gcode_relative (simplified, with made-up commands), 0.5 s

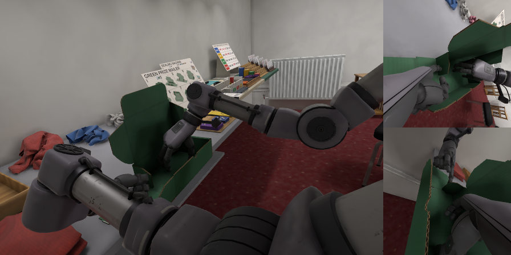R 647 -61 798, 14 -4 -99, 42 91 2, 65, tips 14 7 124, 24 87 125, 5 86 125, -12 41 59, -27 38 54. L 576 101 855, -54 -83 -11, -68 35 64, 0, tips 31 -82 89, 30 -141 99, 5 -40 64, -11 -38 59, -27 -36 54. Base. Camera 230 396 1150, 57 -74 -36, -81 -57 -11

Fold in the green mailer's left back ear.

T1 G91 G1 X0.0 Y0.0 Z0.0 A0.0 B0.0 C0.0 S65.7
T1 M100 (thumb) 0.1 -1.6 -0.4
T1 M100 (index) -0.1 2.1 -0.3
T1 M100 (ring) 0.0 -0.7 2.8
T1 M100 (little) -0.2 -1.1 1.5
T2 G91 G1 X9.5 Y-31.9 Z-0.8 A0.0 B0.0 C-1.0 S0.0
T2 M100 (index) 0.7 -5.4 -5.8
